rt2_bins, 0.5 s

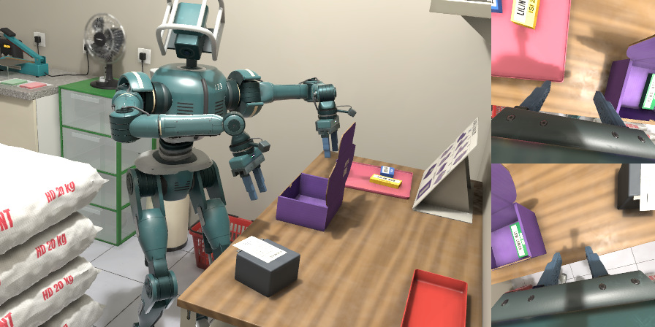R 561 -28 973, 29 29 -91, 52 -85 -10, 45. L 344 416 977, 21 12 -97, 55 -83 1, 82. Base. Camera 1725 -811 1569, -79 50 -34, 51 86 8

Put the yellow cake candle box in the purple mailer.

0 128 128 128 128 128 128 150 131 215 115 133 120 125 66 128 128 128
